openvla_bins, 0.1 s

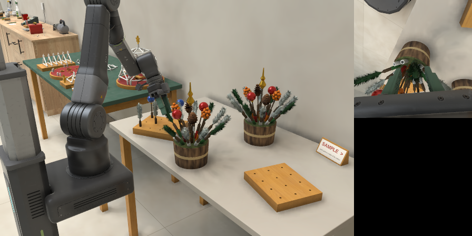R -44 -29 1518, 36 93 -3, 37 -11 92, 48. Base. Camera 756, -3 -92 -39

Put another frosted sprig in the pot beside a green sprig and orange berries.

121 117 132 131 127 131 110 128 128 128
